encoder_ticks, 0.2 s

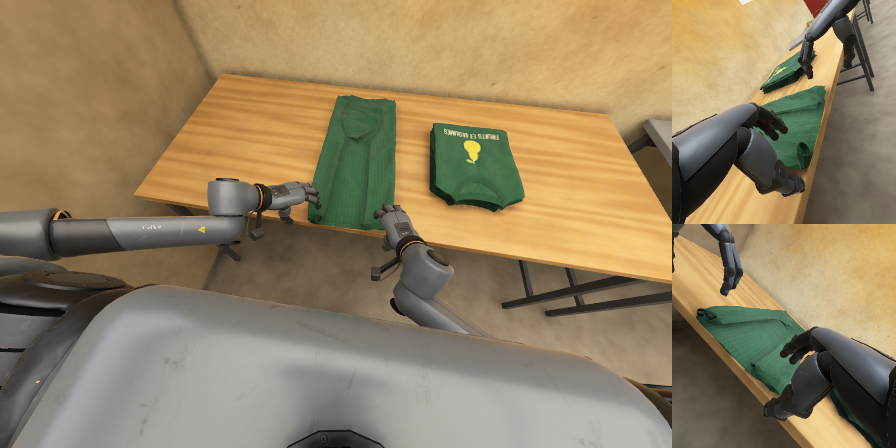R joints -10 44 -53 131 -29 -52 61, 405 -76 84, 31 10 -95, 91 27 32, 72, tips 16 3 124, 28 91 125, 6 91 125, -17 91 121. L joints 17 85 -63 133 14 -17 45, 424 155 94, 15 -14 -98, -65 73 -20, 71, tips 17 -3 124, 28 -91 125, 6 -91 125, -16 -90 122. Torso joints 706. Base. Head 9 62. Camera 113 10 642, 46 7 -88, 16 -99 0
1936,2550,1450,3538,1717,1460,2738,72,16,3,124,28,91,125,6,91,125,-17,91,121,2244,3016,1335,3562,2203,1854,2564,71,17,-3,124,28,-91,125,6,-91,125,-16,-90,122,706,0,0,2048,2150,2754

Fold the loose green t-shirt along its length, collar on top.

1919,2525,1454,3525,1662,1462,2767,75,16,1,124,27,92,125,6,93,125,-16,93,121,2103,2950,1449,3559,2048,1790,2682,75,17,-1,124,28,-93,125,6,-93,125,-16,-92,121,704,0,0,2048,2150,2754
